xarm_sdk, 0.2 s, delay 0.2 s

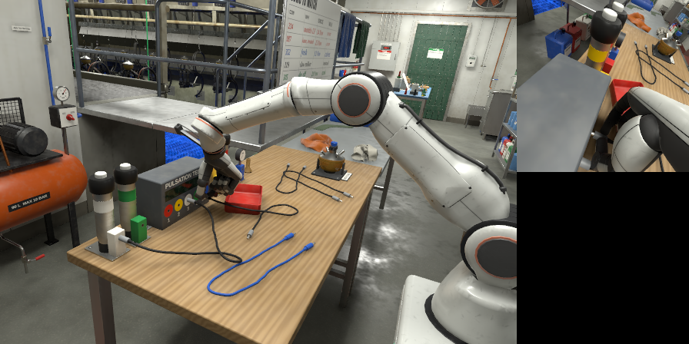R 799 -179 47, 21 19 -96, -8 -97 -21, 0, tips 25 52 154, 26 79 157, 9 65 88, -14 62 78, -32 60 71. Base. Camera 233 664 531, 39 -85 -35, -89 -44 8
arm.set_servo_cartesian([798.9, -178.8, 46.7, -167.6, -10.7, -6.8])
arm.set_gripper_position(0)
arm.move_thumb(25.2, 52.3, 154.2)
arm.move_index(25.9, 79.3, 156.6)
arm.move_middle(9.4, 64.9, 87.8)
arm.move_ring(-14.1, 61.7, 78.1)
arm.move_little(-31.6, 60.0, 71.1)
base.move(0.0, 0.0, 0.0)

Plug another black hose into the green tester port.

arm.set_servo_cartesian([802.7, -178.8, 46.6, -167.6, -10.8, -6.9])
arm.move_thumb(27.3, 66.2, 147.4)
arm.move_index(28.5, 66.2, 149.6)
arm.move_middle(9.4, 64.4, 88.4)
arm.move_ring(-14.3, 61.9, 78.0)
arm.move_little(-30.8, 59.4, 71.7)
base.move(0.1, 0.0, 0.0)
